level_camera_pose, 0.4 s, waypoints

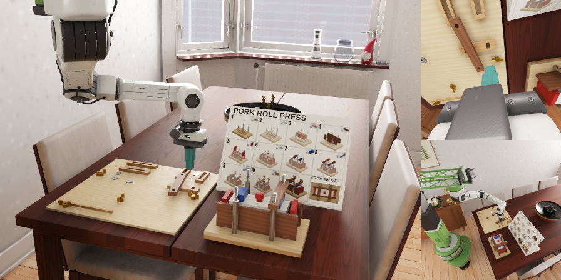R -56 575 1372, -1 100 0, 95 1 -33, 0. Base. Camera 694, 1 33 94, 100 -2 0
R486644593499600500595501467000 B500500500

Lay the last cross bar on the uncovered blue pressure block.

R479645602499600500597501478040
